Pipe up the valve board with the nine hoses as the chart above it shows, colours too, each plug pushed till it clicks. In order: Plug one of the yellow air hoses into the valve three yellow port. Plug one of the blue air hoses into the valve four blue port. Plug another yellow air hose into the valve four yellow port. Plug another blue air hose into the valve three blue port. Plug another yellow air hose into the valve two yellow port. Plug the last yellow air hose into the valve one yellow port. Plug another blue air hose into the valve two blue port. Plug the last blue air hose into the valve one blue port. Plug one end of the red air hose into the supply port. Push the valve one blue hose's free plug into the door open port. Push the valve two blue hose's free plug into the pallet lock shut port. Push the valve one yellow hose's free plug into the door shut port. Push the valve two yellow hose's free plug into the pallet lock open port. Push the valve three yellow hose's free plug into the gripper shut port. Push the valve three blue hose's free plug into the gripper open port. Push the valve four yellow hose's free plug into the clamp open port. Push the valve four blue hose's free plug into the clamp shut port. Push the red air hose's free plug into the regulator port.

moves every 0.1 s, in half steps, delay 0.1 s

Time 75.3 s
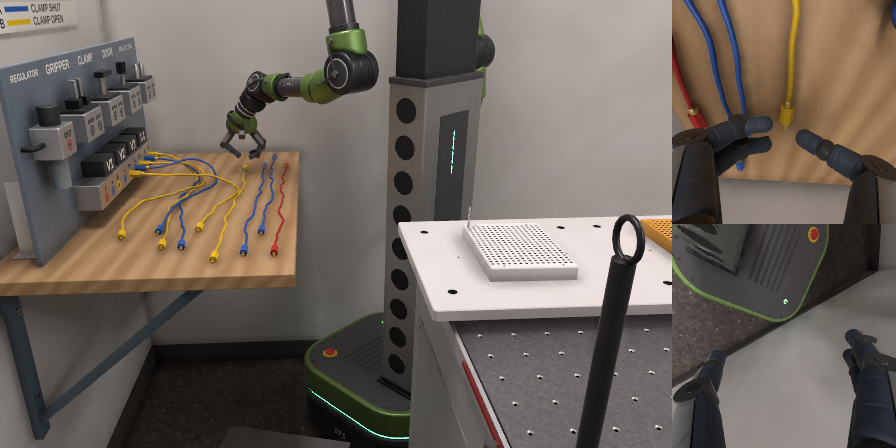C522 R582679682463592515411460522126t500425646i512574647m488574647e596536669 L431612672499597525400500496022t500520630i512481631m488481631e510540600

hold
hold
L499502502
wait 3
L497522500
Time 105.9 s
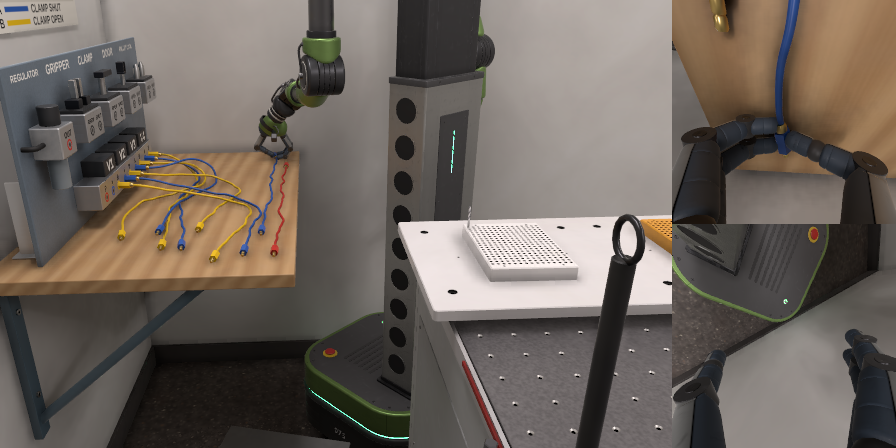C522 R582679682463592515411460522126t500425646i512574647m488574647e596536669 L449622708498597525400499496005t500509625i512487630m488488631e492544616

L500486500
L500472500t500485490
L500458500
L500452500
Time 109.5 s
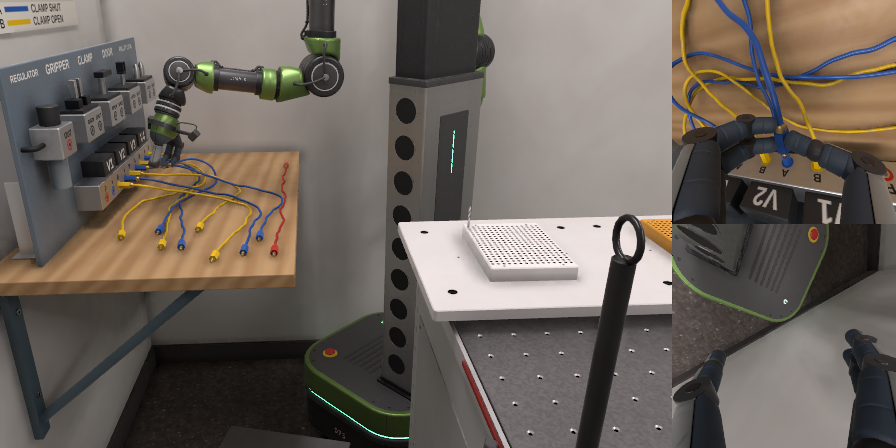C522 R582679682463592515411460522126t500425646i512574647m488574647e596536669 L391600591481594527478523405004t500509625i512487631m488488631e488544618

L442554402500484497500
L441540428
L443522457
L460508481499498502500
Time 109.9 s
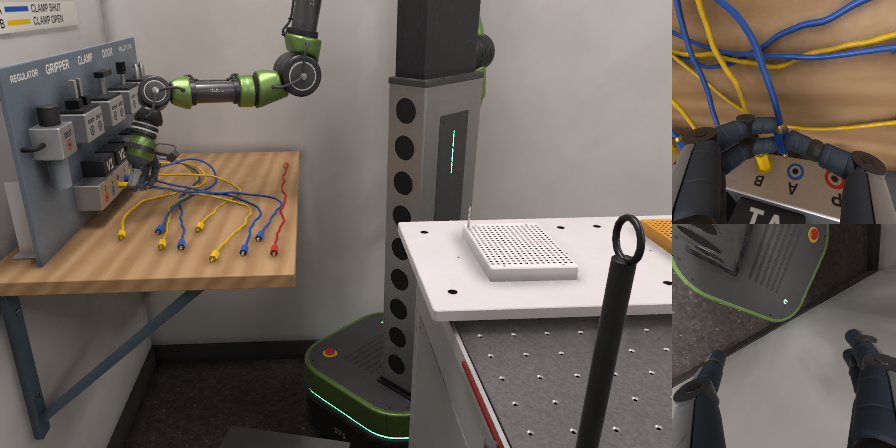C522 R582679682463592515411460522126t500425646i512574647m488574647e596536669 L381608578481594527485524404004t500509625i512487631m488488631e474542612

L479500495
hold
hold
hold
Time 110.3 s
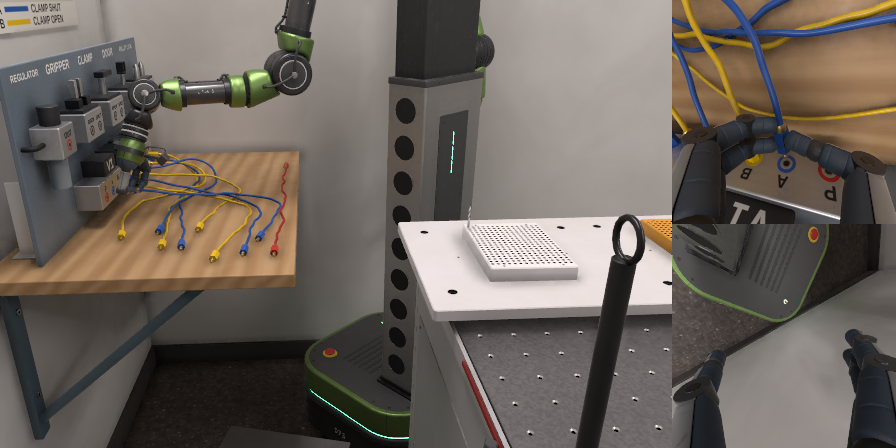C522 R582679682463592515411460522126t500425646i512574647m488574647e596536669 L378608577480594526485523404004t500509625i512487631m488488631e471542611

hold
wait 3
L503498502
hold
hold
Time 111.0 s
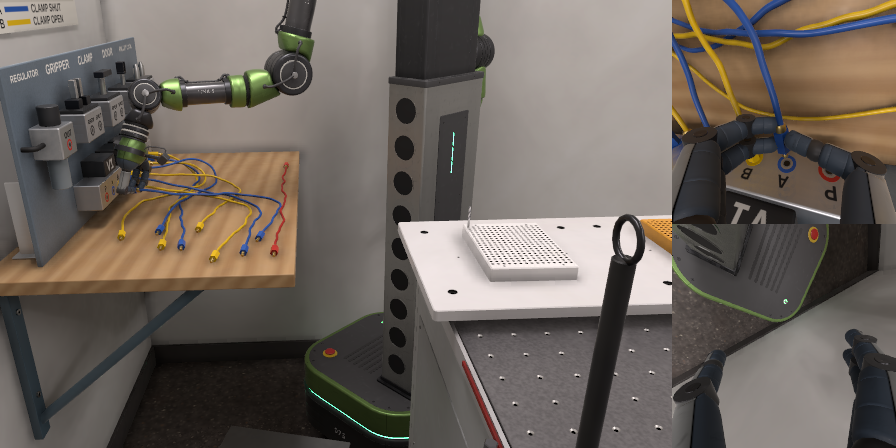C522 R582679682463592515411460522126t500425646i512574647m488574647e596536669 L378608577480594526485523404004t500509625i512487631m488488631e472542611

hold
L491498499499500502500
L482498497
L478498497500500503500
L480500498
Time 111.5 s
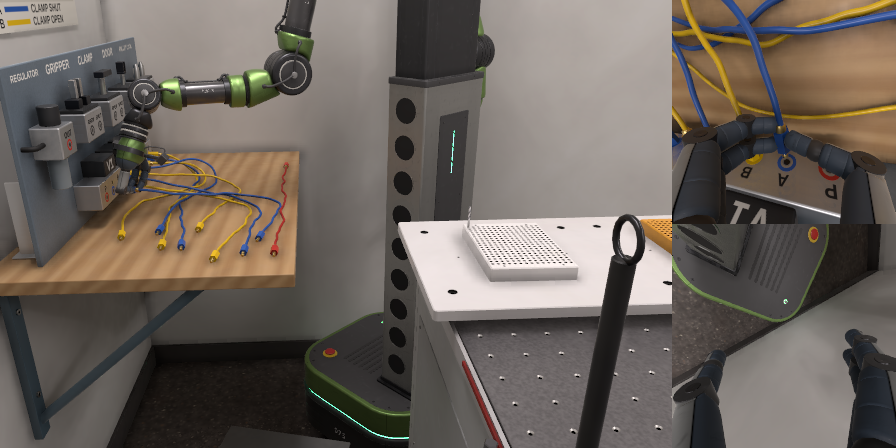C522 R582679682463592515411460522126t500425646i512574647m488574647e596536669 L376608577480594526485523404004t500509625i512487631m488488631e470541610

L481498499
L483498500499500502500
L486498500
L483498500
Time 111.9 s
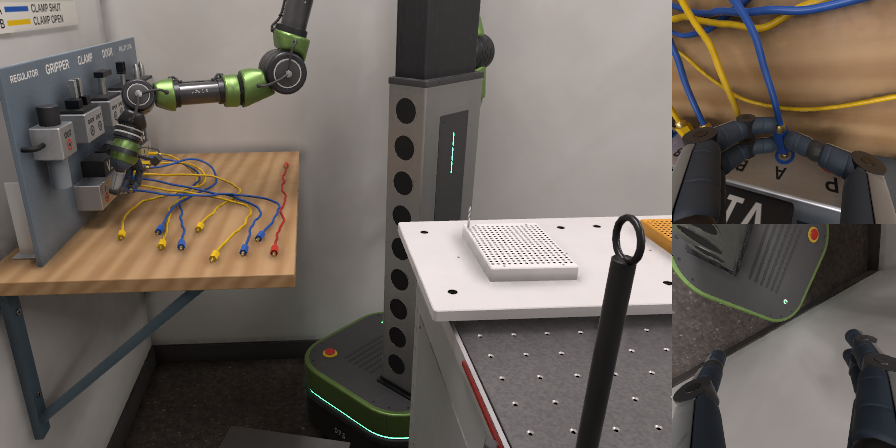C522 R582679682463592515411460522126t500425646i512574647m488574647e596536669 L373608577479594526484523404004t500509625i512487631m488487631e468541610

L478498499
L478498499
L478498499
L476496500
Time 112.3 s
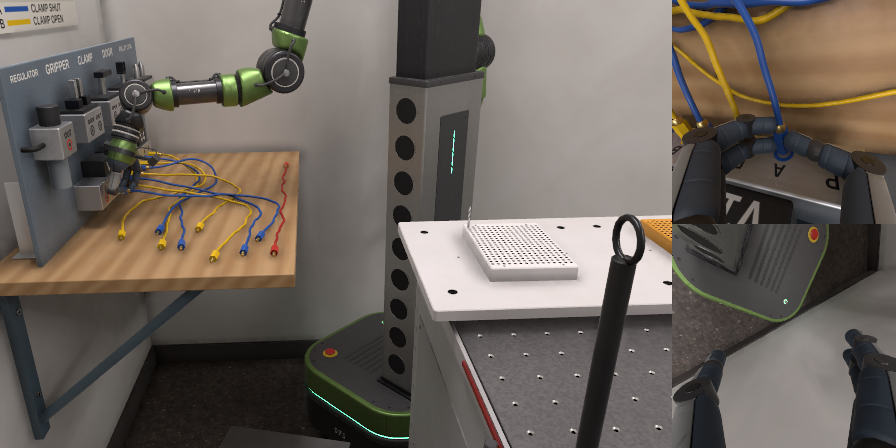C522 R582679682463592515411460522126t500425646i512574647m488574647e596536669 L372608577479594526484523404004t500508625i512487631m488487631e466540609

L474496499
L471496499
hold
L480498500
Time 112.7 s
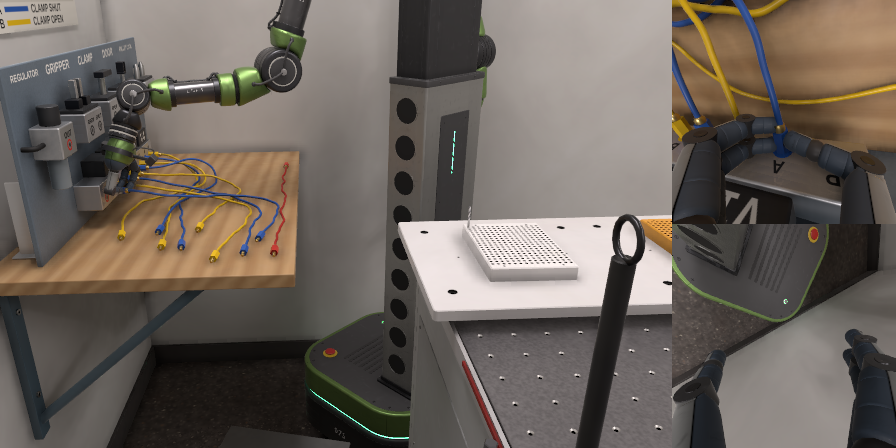C522 R582679682463592515411460522126t500425646i512574647m488574647e596536669 L371608577479594526484523404004t500508625i512487631m488487631e465540609

L487498501
L494498501
L502498501
L508498503
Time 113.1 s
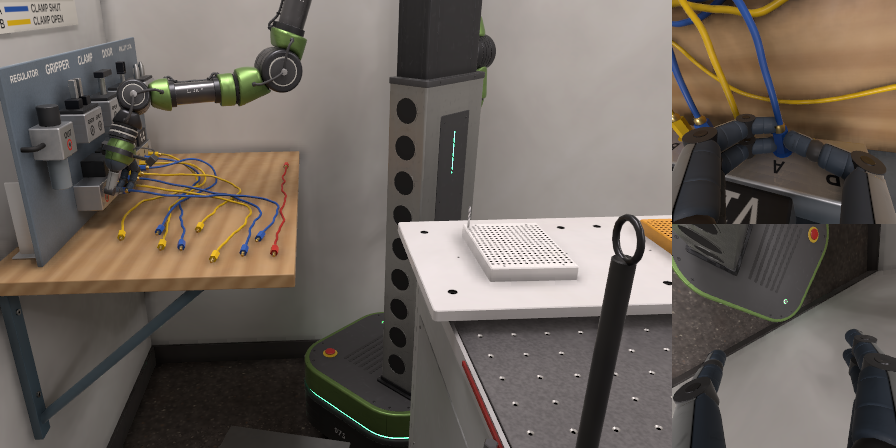C522 R582679682463592515411460522126t500425646i512574647m488574647e596536669 L371608577479594526484523404004t500508625i512487631m488487631e465540609

L508498503
L508498503
Lt500487492i500515491m500516491
Lt500485490i500516490m500517489
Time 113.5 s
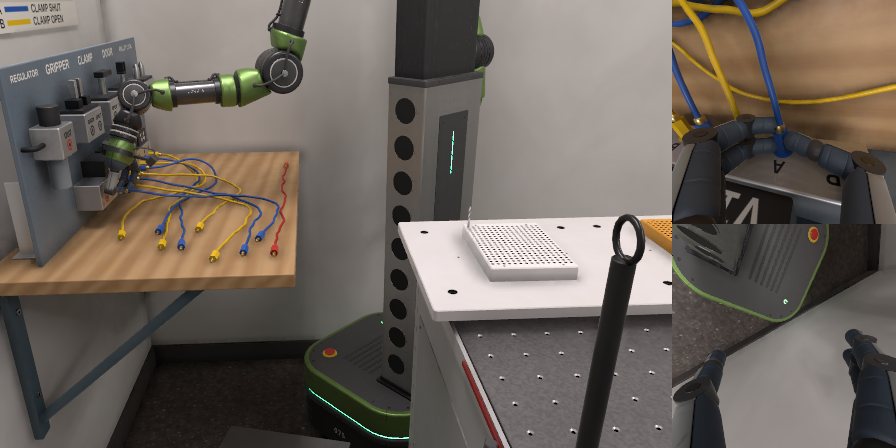C522 R582679682463592515411460522126t500425646i512574647m488574647e596536669 L371608577478594526484523404004t500509625i512487631m488487631e466540609

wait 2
L504498501t500487492i500514491m500515491
L502498501t500488493i500513492m500514492
L500498500t500493496i500509494m500510494
Lt500502501i500502497m500502497
Lt500508504i500497499m500497499
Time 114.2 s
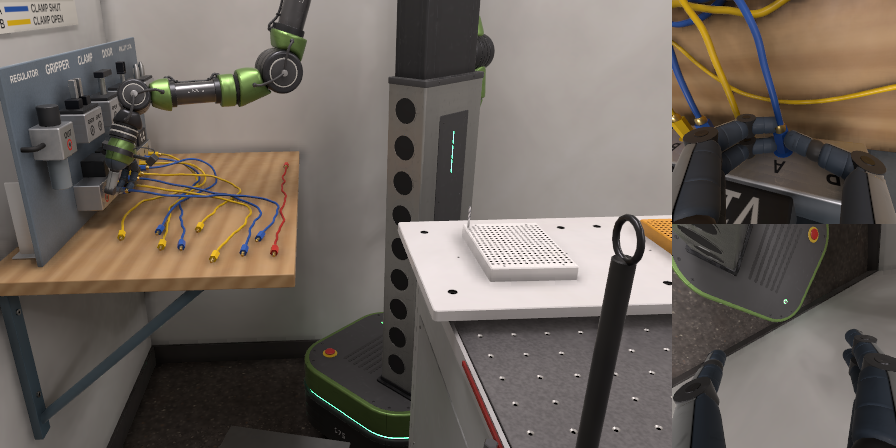C522 R582679682463592515411460522126t500425646i512574647m488574647e596536669 L371608577479594526484523404004t500509625i512487631m488487631e466540609

Lt500509504i500496499m500496499
Lt500509504
L503496500t500505502i500498499
L510478497t500501501i500499500
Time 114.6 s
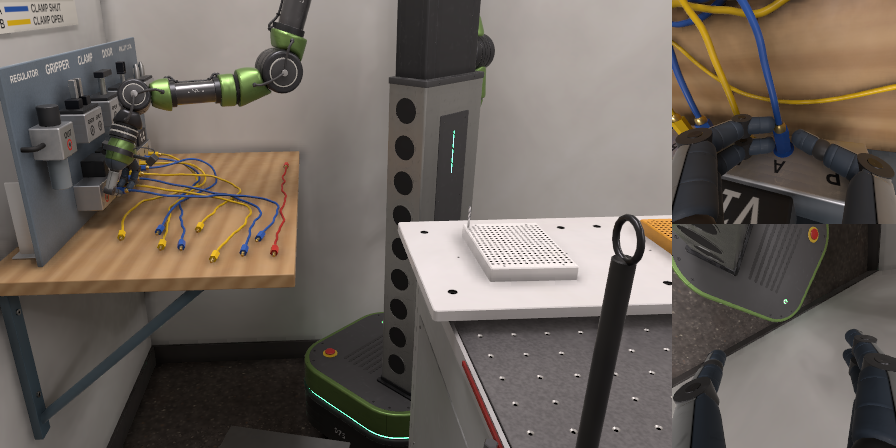C522 R582679682463592515411460522126t500425646i512574647m488574647e596536669 L371608577479594526484523404017t500518629i512483630m488484630e466540609

L519462501500502500500t500502500i500497500m500497500
L536464526499512502500i500498500
L551478556498524503500
L564494585497534505500
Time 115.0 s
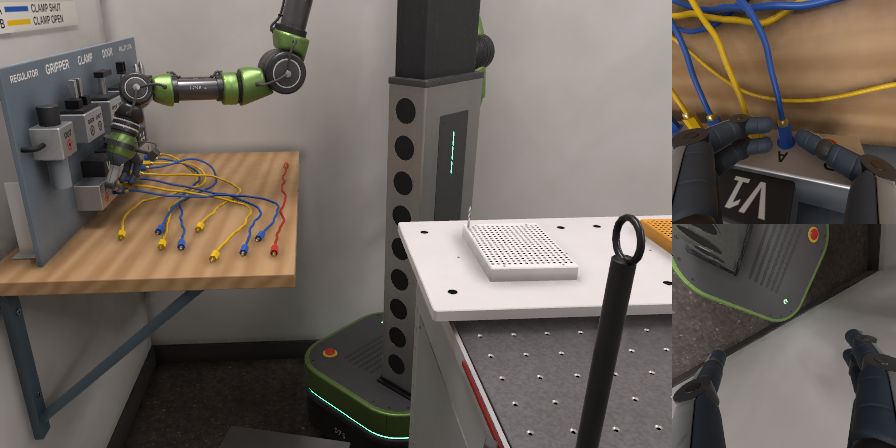C522 R582679682463592515411460522126t500425646i512574647m488574647e596536669 L374603578479594526481522404022t500520630i512481630m488481630e472542612

L570502602495538507500
L575506608494540505500
L576510611495540504500
L576510611497542505500
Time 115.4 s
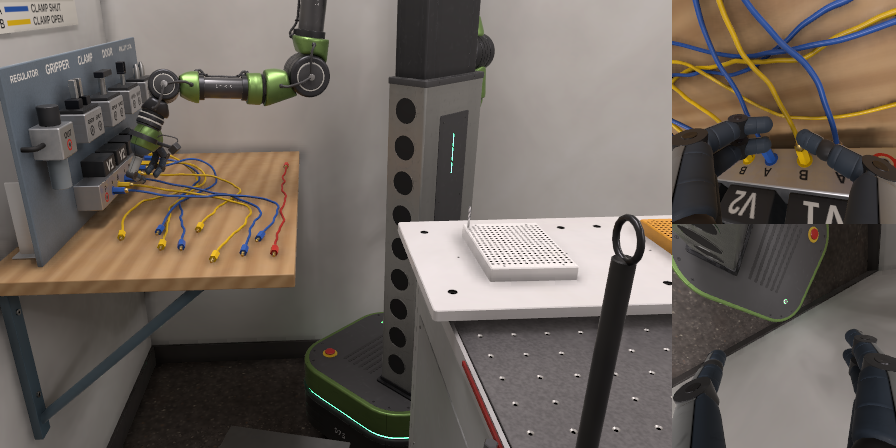C522 R582679682463592515411460522126t500425646i512574647m488574647e596536669 L386603595482595527460518410023t500521630i512481630m488480630e489544618

L574510609498542506500
L574510609498542506500
L574510609497540505500
L573510611495540507500
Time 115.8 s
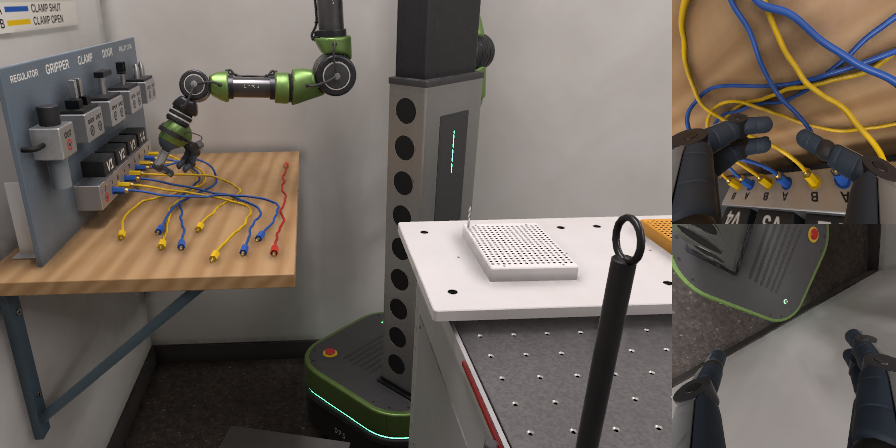C522 R582679682463592515411460522126t500425646i512574647m488574647e596536669 L399605613486595529439515422023t500521630i512481630m488480630e505543620

L573510611495542507500
L574512609497542505500
L574512609497542505500
L562510589499534504500
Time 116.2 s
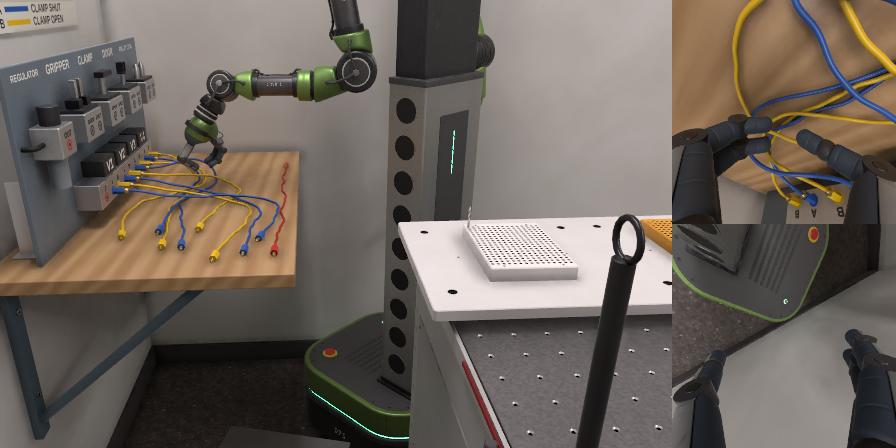C522 R582679682463592515411460522126t500425646i512574647m488574647e596536669 L412607632490595528422510439023t500521630i512481630m488480630e517540614

L539506555
hold
L503500507
hold
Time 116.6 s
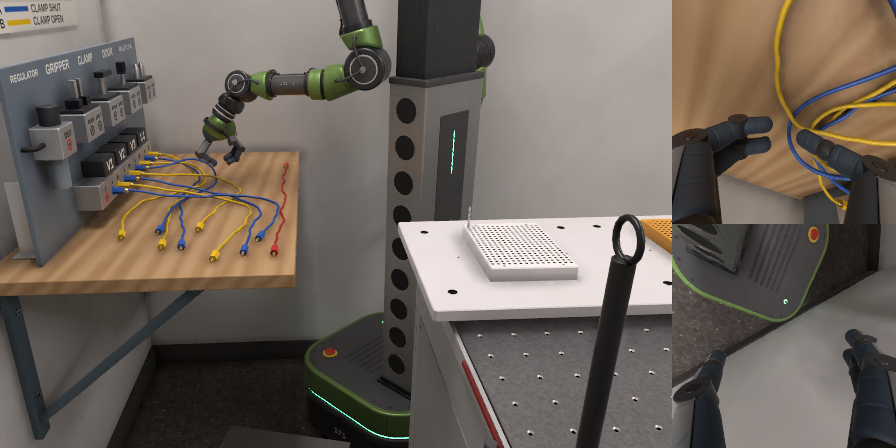C522 R582679682463592515411460522126t500425646i512574647m488574647e596536669 L419608641491595529415508448023t500521630i512481630m488480630e520539610

hold
hold
hold
L477502523499510502500
L460506545498520503500
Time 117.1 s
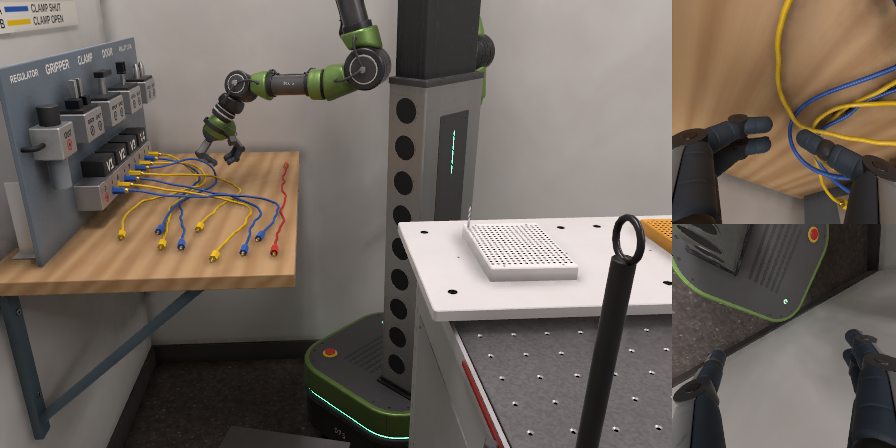C522 R582679682463592515411460522126t500425646i512574647m488574647e596536669 L419608641492595529415508449023t500521630i512481630m488480630e520539610

L476508571495528504500
L517508583495532504500
L563508584497530505500
L595506577498528503500
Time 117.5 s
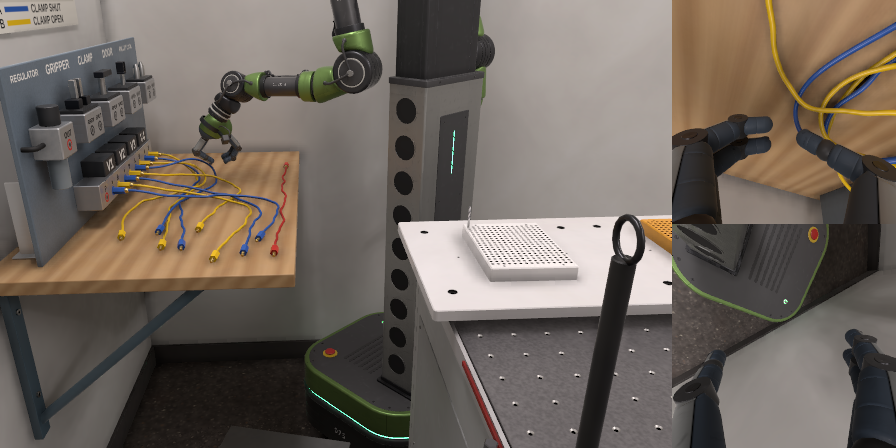C522 R582679682463592515411460522126t500425646i512574647m488574647e596536669 L417609652494596528407505463023t500521630i512481630m488480630e514540607

L614506571498526503500
L618504569498526503500
L618506569499524502500
L615506570499524502500
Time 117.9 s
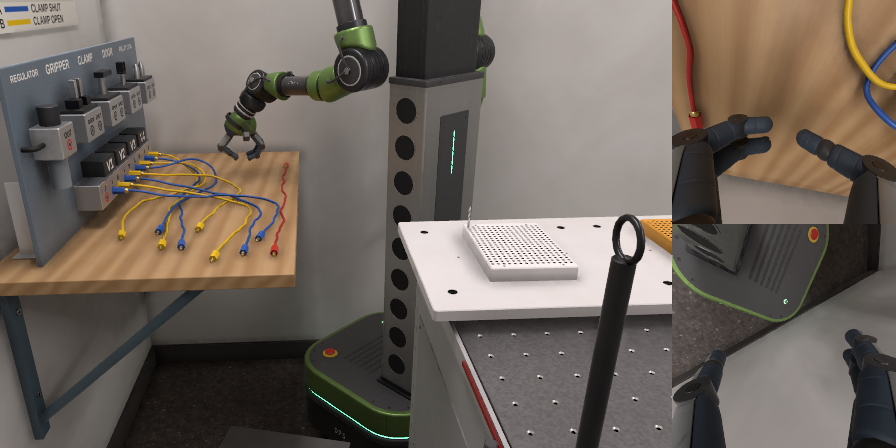C522 R582679682463592515411460522126t500425646i512574647m488574647e596536669 L436610664496596526403502477023t500521630i512481630m488480630e514537593

L615508570499524502500
L610506566499524502500
L589506554499520502500
L567504540500514500500
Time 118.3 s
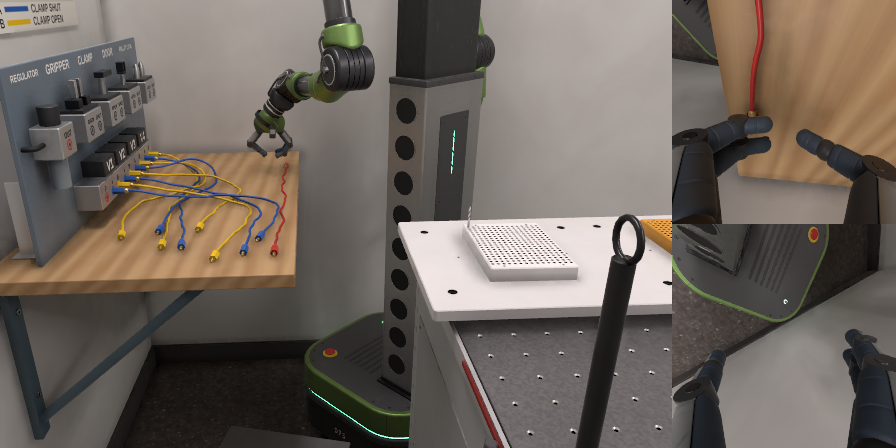C522 R582679682463592515411460522126t500425646i512574647m488574647e596536669 L455611675497597526400500491023t500521630i512481630m488480630e502537584

L538502522
L519500511
hold
hold
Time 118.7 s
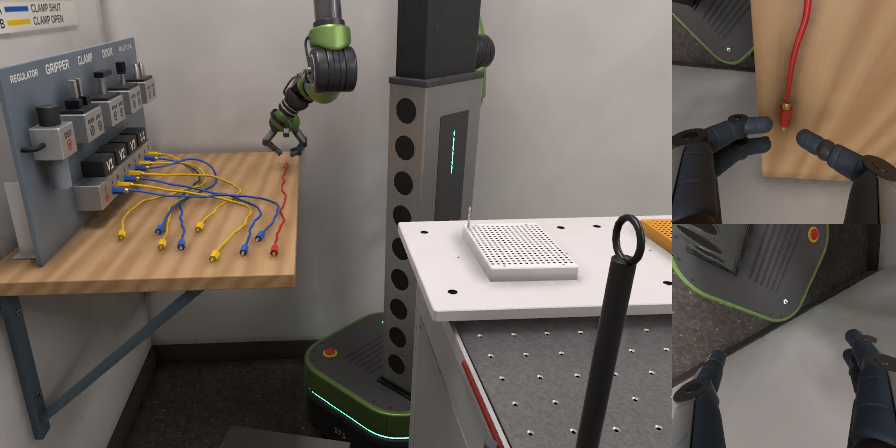C522 R582679682463592515411460522126t500425646i512574647m488574647e596536669 L462612679498597525400500495023t500521630i512481630m488480630e499537584

hold
hold
L498522503
L494542505500502500500
L494550505
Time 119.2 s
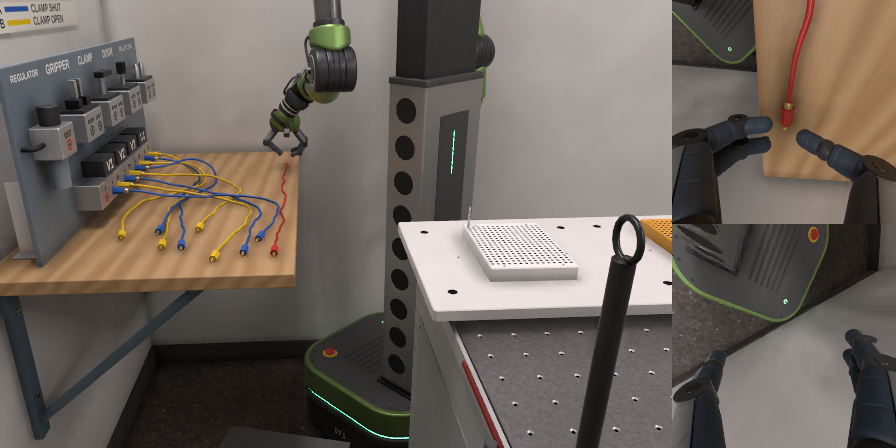C522 R582679682463592515411460522126t500425646i512574647m488574647e596536669 L462613679499597526400500495023t500521630i512481630m488480630e499538585

L496542502
L499532502
L500526500
L500518500
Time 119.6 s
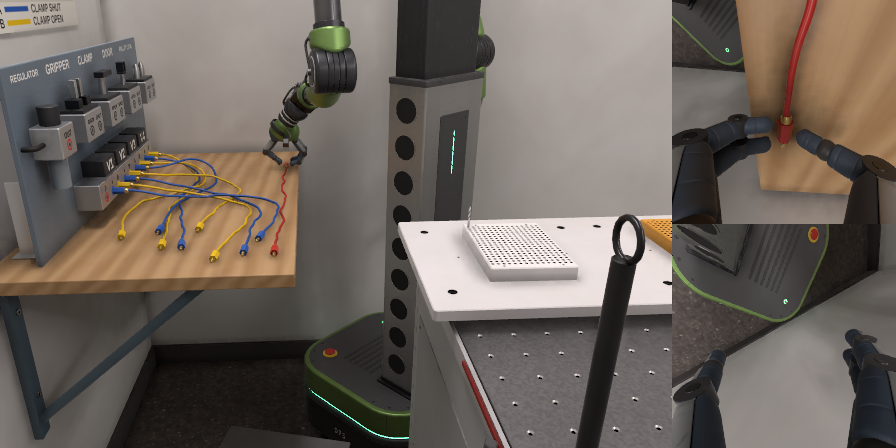C522 R582679682463592515411460522126t500425646i512574647m488574647e596536669 L461621680499597526400500496023t500521630i512481630m488480630e499538588

L500510500
hold
Lt500496500i500503501m500504500
Lt500495500i500504501
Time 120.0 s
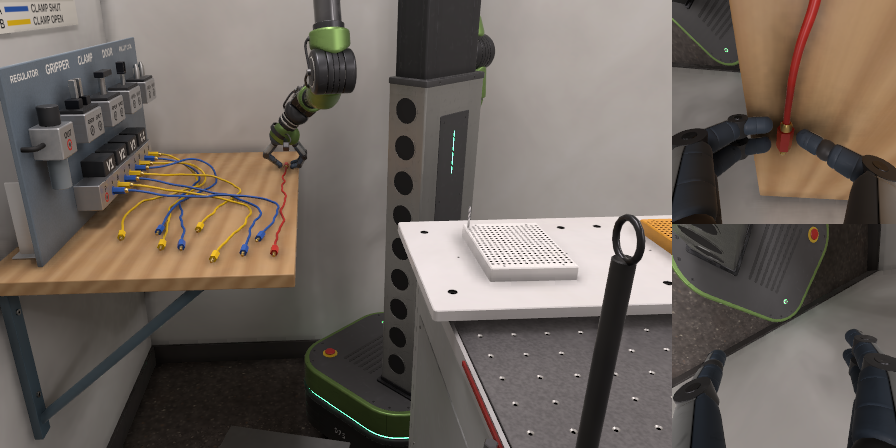C522 R582679682463592515411460522126t500425646i512574647m488574647e596536669 L461622680499597526400500496023t500521630i512481630m488480630e498539588

Lt500495500m500505500
Lt500495500i500504501m500505500
Lt500495500i500504501
Lt500495500i500504501m500505500
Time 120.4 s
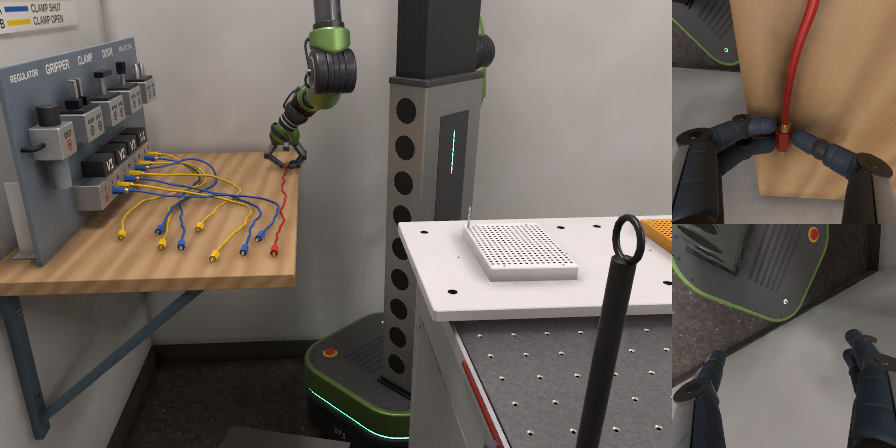C522 R582679682463592515411460522126t500425646i512574647m488574647e596536669 L461622680499597526400500496012t500515630i512485630m488486630e498539588

Lt500496498i500502500m500502499
Lt500489492i500508496m500509495
Lt500482485i500513492m500514491
Lt500480484i500516491m500517490
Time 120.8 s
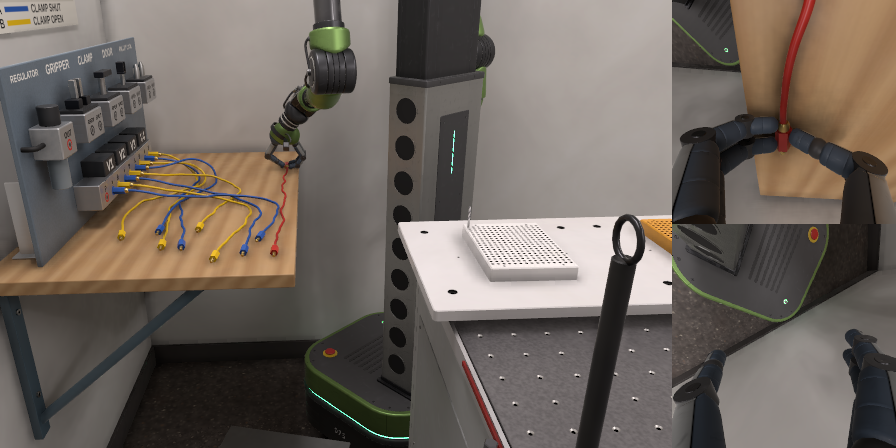C522 R582679682463592515411460522126t500425646i512574647m488574647e596536669 L461622680499597526400500496007t500511628i512487630m488487631e498539588

Lt500483487
L500496500t500484490
L500488500
L500472500t500486491i500515491m500516490
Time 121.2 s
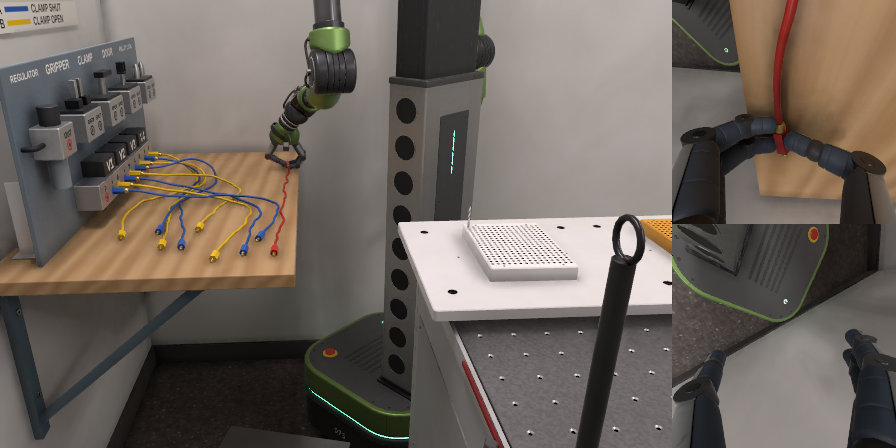C522 R582679682463592515411460522126t500425646i512574647m488574647e596536669 L461622680499597526400500496004t500509625i512486631m488487631e498539588

L500458500t500489494i500513493m500513492
L499452502t500490494i500512493
L500456500m500513493
L500470500
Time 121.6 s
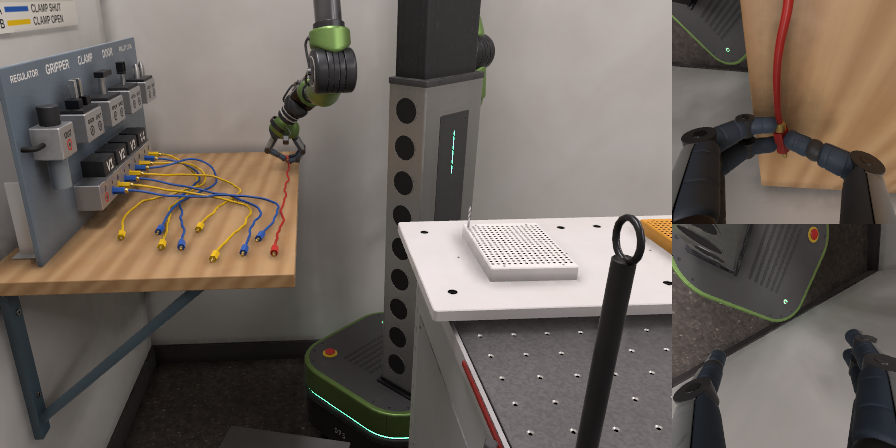C522 R582679682463592515411460522126t500425646i512574647m488574647e596536669 L461615680499597526400500496005t500509626i512486631m488487631e499538586

L500484500
hold
hold
hold
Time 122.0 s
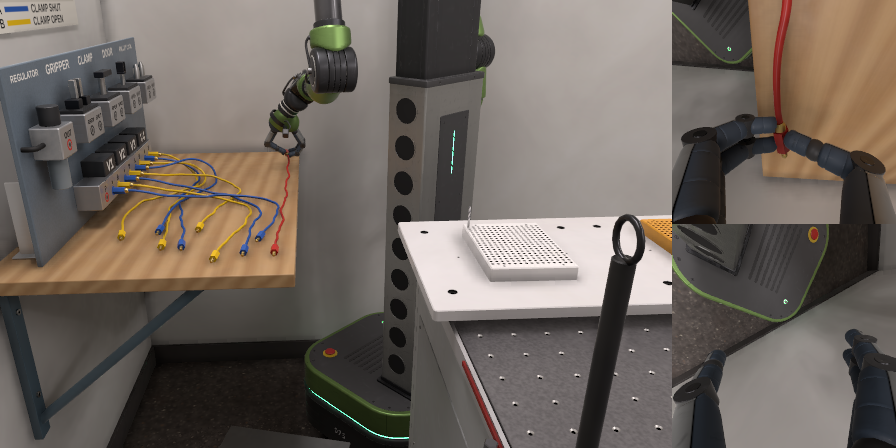C522 R582679682463592515411460522126t500425646i512574647m488574647e596536669 L461612680499597526400500496005t500509626i512486631m488487631e499538585

L474496484501496498500
L446492469501490498500
L416486450502484497500
L397482441505480496500
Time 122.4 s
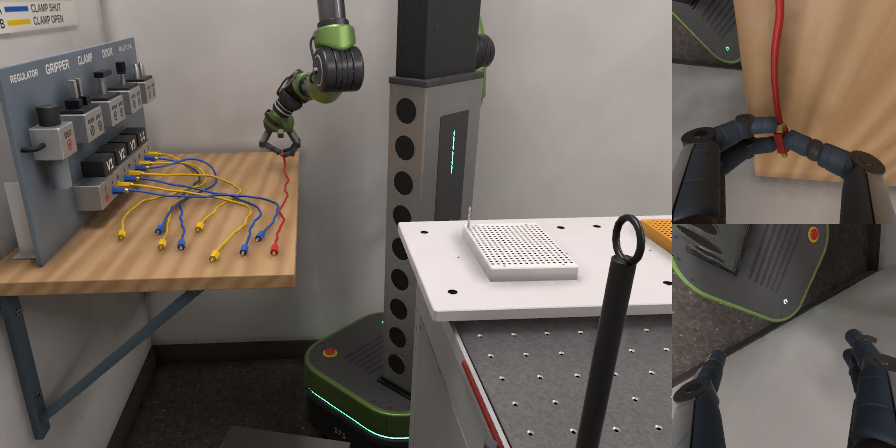C522 R582679682463592515411460522126t500425646i512574647m488574647e596536669 L454611676499596526400502492005t500509626i512486631m488487631e505537586

L386480433505480496500t500488492i500514492m500514491
L382482431505478496500t500486491i500515491m500516490
L381480430504478498500t500484489i500517490m500517489
L381480430504478498500
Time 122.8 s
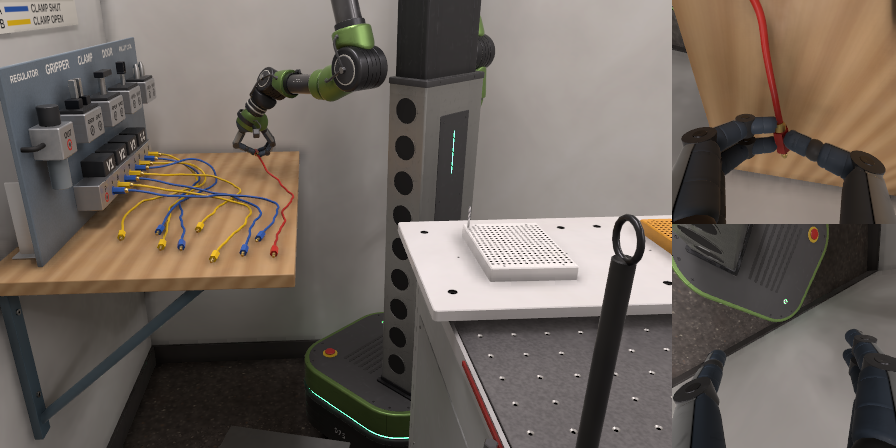C522 R582679682463592515411460522126t500425646i512574647m488574647e596536669 L435608665499596529402505480004t500508626i512486631m488487631e516538597

L383482426505478496500
L385484423503476495500
L393486412505472493500
L404488400505468493500
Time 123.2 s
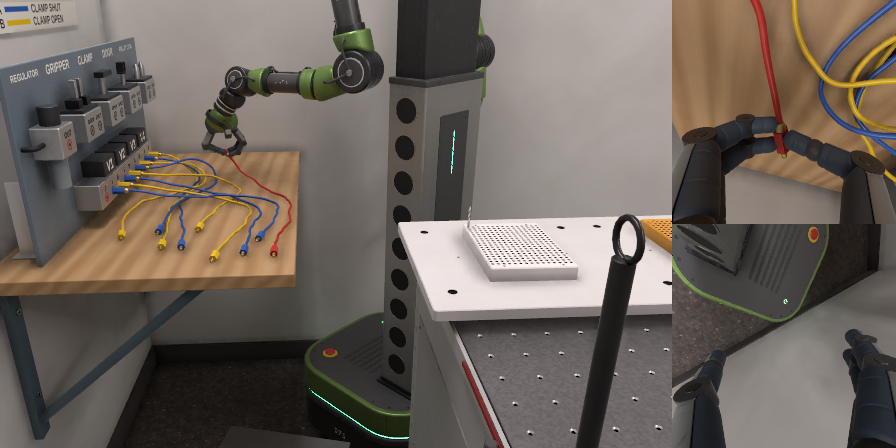C522 R582679682463592515411460522126t500425646i512574647m488574647e596536669 L415605653498595532406509467004t500508626i512487631m488487631e513541610

L421492387507462493500
L437498379509458491500
L453502373509456491500
L461504369507456490500
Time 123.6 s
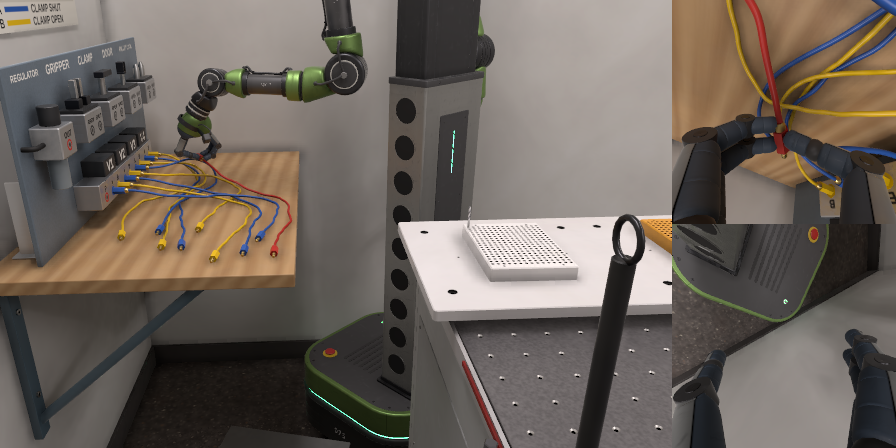C522 R582679682463592515411460522126t500425646i512574647m488574647e596536669 L402605633495593537417516447004t500508626i512487631m488487631e506543618

L466506368508454489500
L469506368508454489500
L469506368508454489500
L468506369508454489500
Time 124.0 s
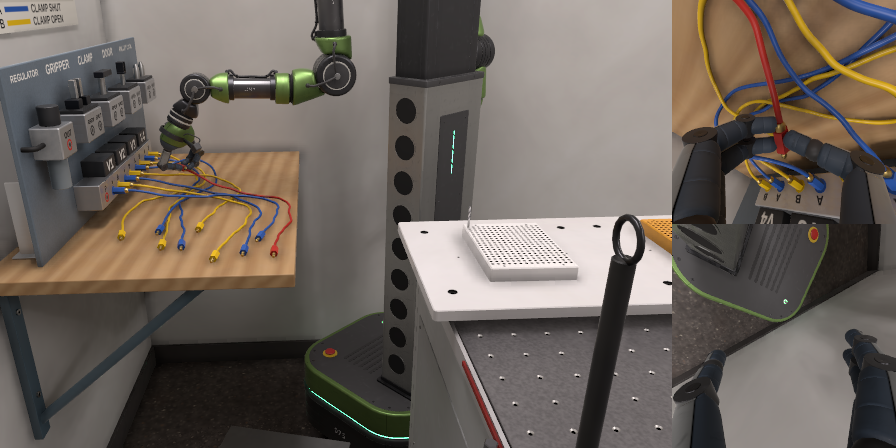C522 R582679682463592515411460522126t500425646i512574647m488574647e596536669 L396606611491591540435525428004t500508626i512487631m488487631e497544620

L468506369508454489500
L468506369508454489500
L468506366508454489500
L468506366508454489500
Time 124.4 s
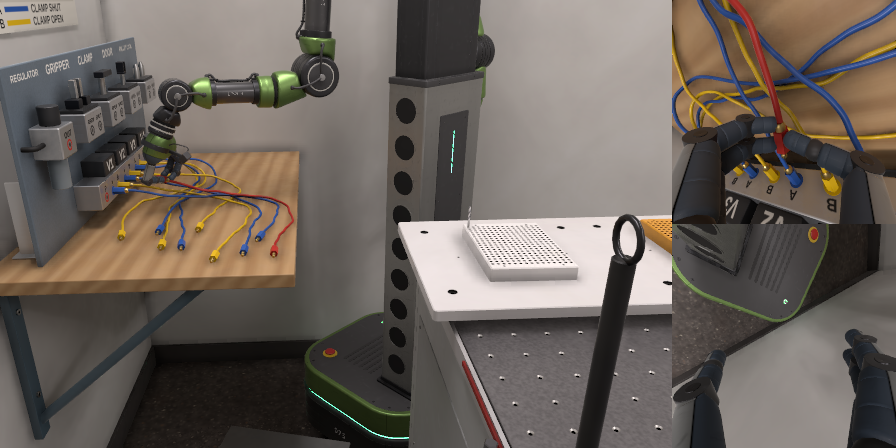C522 R582679682463592515411460522126t500425646i512574647m488574647e596536669 L390607589486590542458533415004t500508626i512487631m488487631e484544615

L468504369508454489500
L465504377507458490500
L456502410506470492500
L452500446503482495500t500486491i500515490m500516490
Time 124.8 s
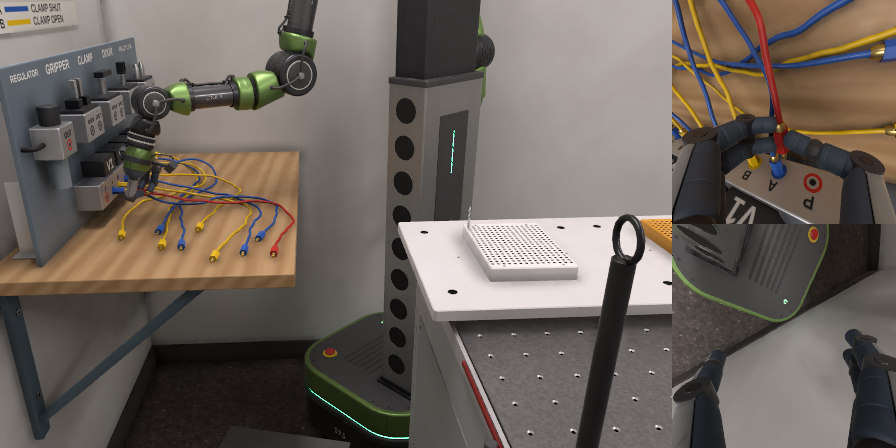C522 R582679682463592515411460522126t500425646i512574647m488574647e596536669 L383608568481588543481539410004t500508626i512487631m488487631e470541606

L463498479t500484489i500517489m500518489
Lt500486490i500516490m500517490
L494498501t500489493i500513492m500514492
L500498503497500500500t500490494m500513492
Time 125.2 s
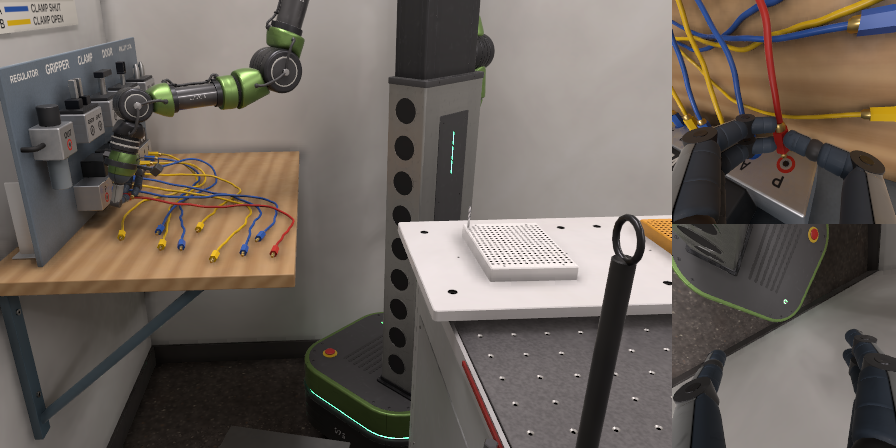C522 R582679682463592515411460522126t500425646i512574647m488574647e596536669 L378608566480588543485540410004t500508626i512487631m488487631e465539602

hold
hold
hold
L491498499
L484498498500498497500
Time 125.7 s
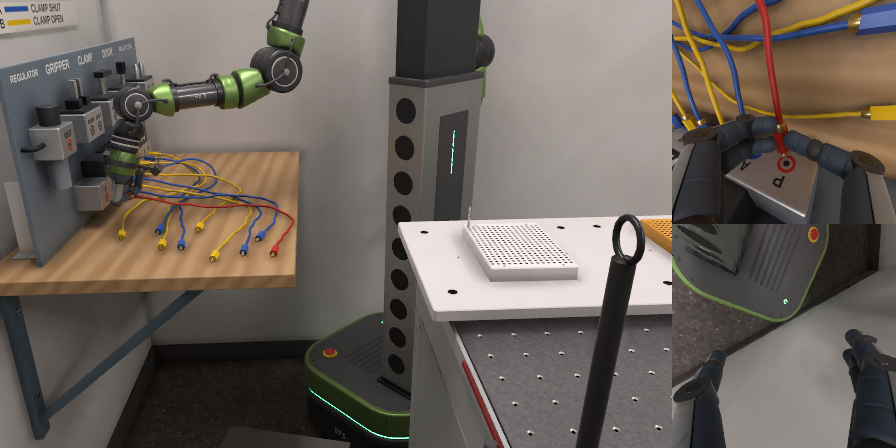C522 R582679682463592515411460522126t500425646i512574647m488574647e596536669 L378608566480589542485539409004t500508626i512487631m488487631e465539603

L480496498
L480496498
L484498498
L484498498
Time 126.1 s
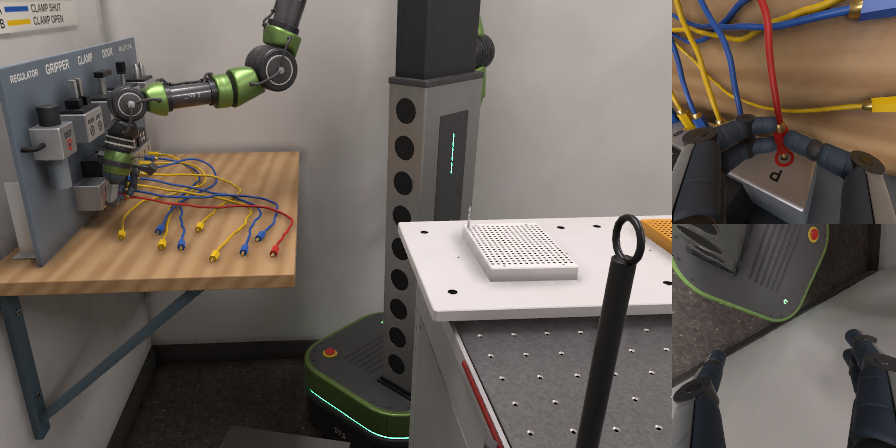C522 R582679682463592515411460522126t500425646i512574647m488574647e596536669 L375608565481589542486539409004t500508626i512487631m488487631e461537601

L486498500t500489493m500514492
L483498500t500487492i500515491m500516491
L478498499t500485490i500516490m500517490
L480498498t500484489i500517489m500518489
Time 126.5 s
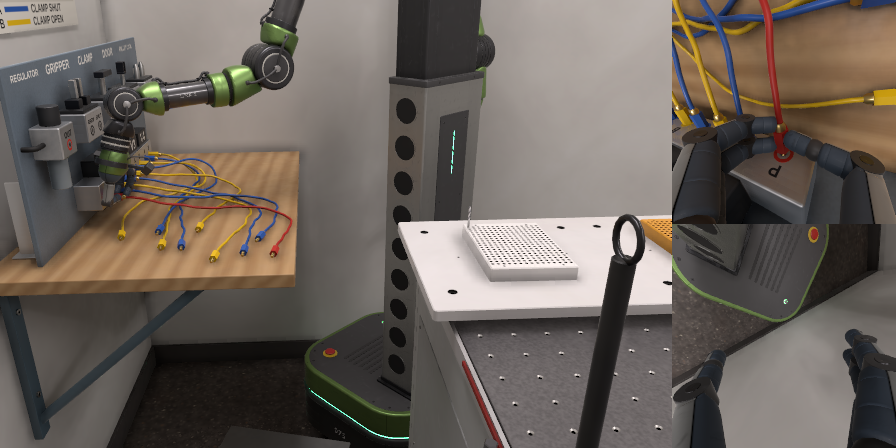C522 R582679682463592515411460522126t500425646i512574647m488574647e596536669 L373608565481589542486540409004t500508626i512487631m488487631e459537600

L478496499
L476496500
L474496499
L472496497
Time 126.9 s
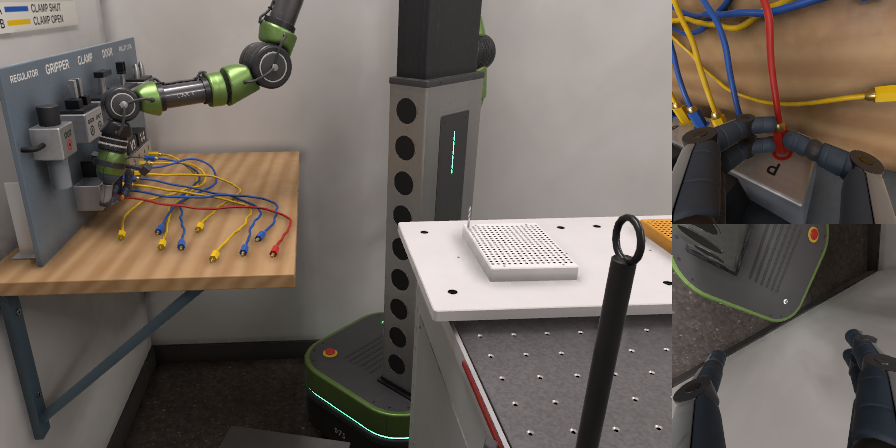C522 R583679682462591515411460522126t500425646i512574647m488574647e596536669 L372608565481589542486540409004t500508626i512486631m488487632e458536600

L478498499
hold
L487498501
L494498501
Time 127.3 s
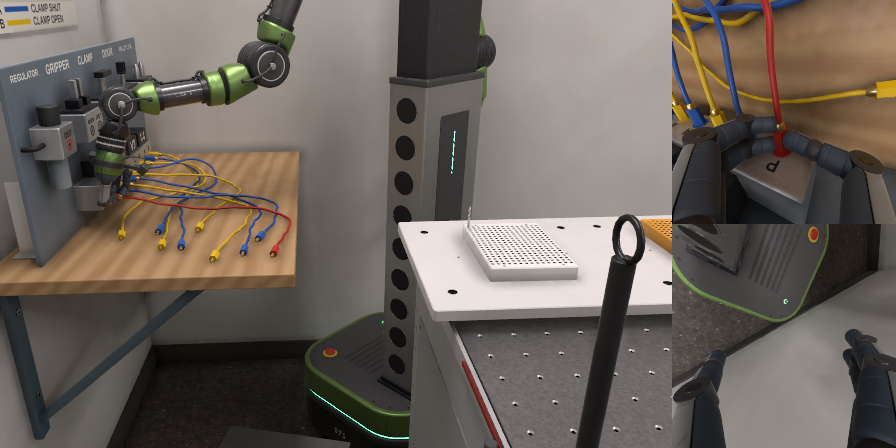C522 R583679682462591515411460522126t500425646i512574647m488574647e596536669 L371608565481589542486540409004t500508626i512486632m488486632e457536599

L502498501
L508498503
L508498503
hold
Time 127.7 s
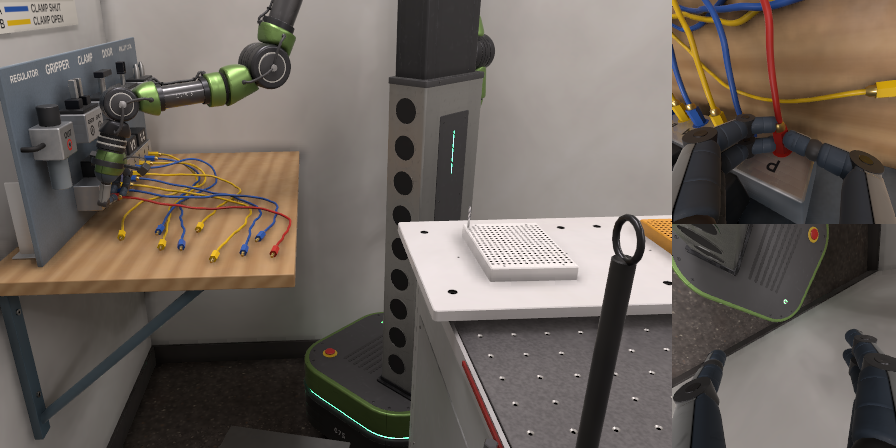C522 R582679682463592515411460522126t500425646i512574647m488574647e596536669 L372608565481589541486539409004t500508626i512486632m488487632e459536600

hold
hold
L503498502t500487492i500515491m500516491
L500498500t500489494i500513492m500514492
Lt500493497i500510494m500510494
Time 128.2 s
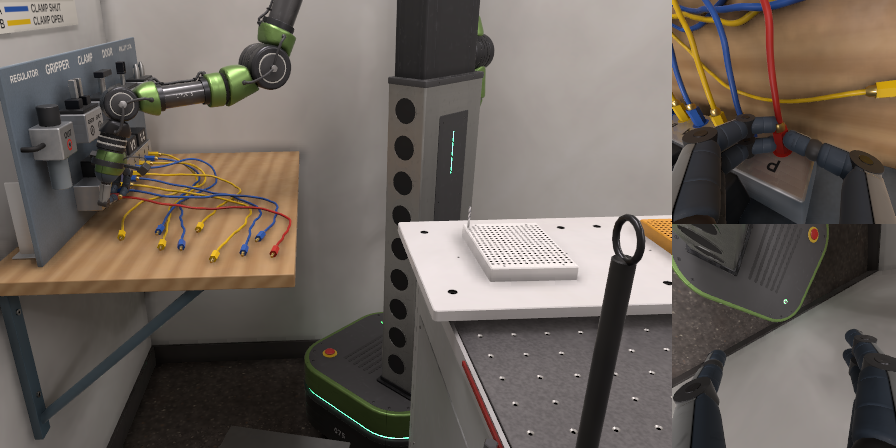C522 R582679682463592515411460522126t500425646i512574647m488574647e596536669 L372608565481589541486539409004t500508626i512487632m488487632e459536600

L500500500t500502501i500503497m500503497
Lt500509503i500498499m500498499
Lt500510504i500497499m500497499
Lt500510503i500497499m500497499
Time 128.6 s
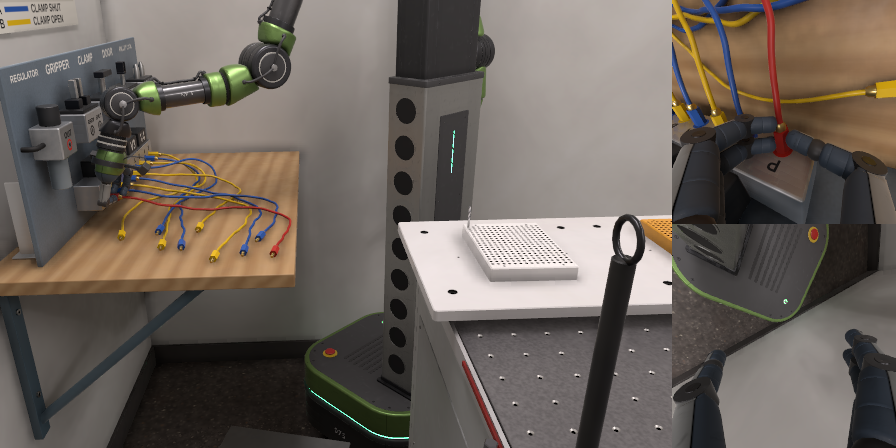C522 R582679682463592515411460522126t500425646i512574647m488574647e596536669 L372608565481589541486539409013t500515628i512484631m488485631e458536600

Lt500504501i500498499
Lt500501500
L503494500t500499500
L507478493
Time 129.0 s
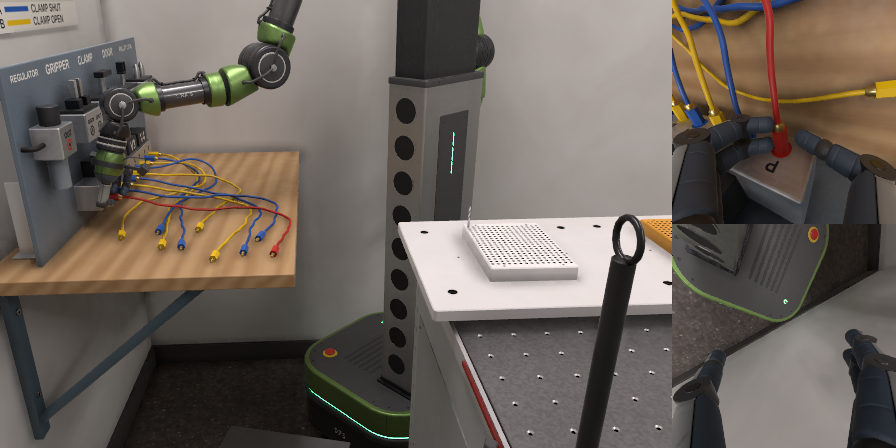C522 R582679682463592515411460522126t500425646i512574647m488574647e596536669 L372608565481589542486539409019t500519630i512482630m488483630e458536600

L515460486502500501500i500499500
L527442490504496501500i500500501
L537436497509488501500
L542446510520462502500t500501500
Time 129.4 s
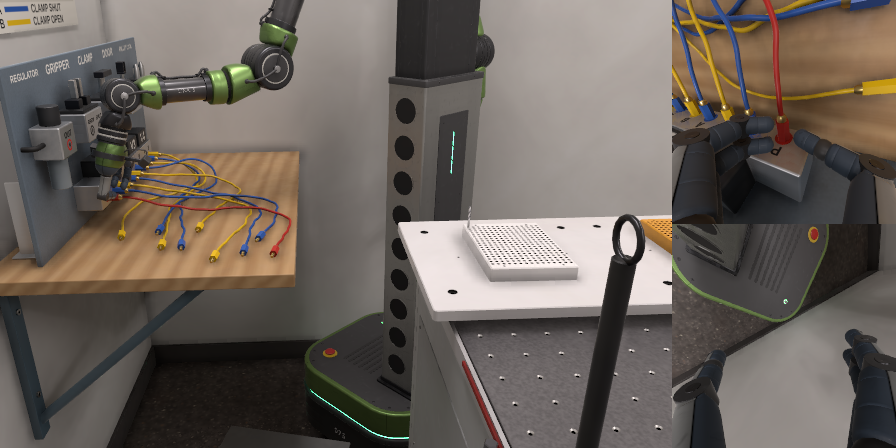C522 R582679682463592515411460522126t500425646i512574647m488574647e596536669 L375600563479588543488541410018t500518630i512482631m488483630e462537600

L545462520535436506500
L544474524545416505500i500500499
L544478521549410503500
L546480515550408499500
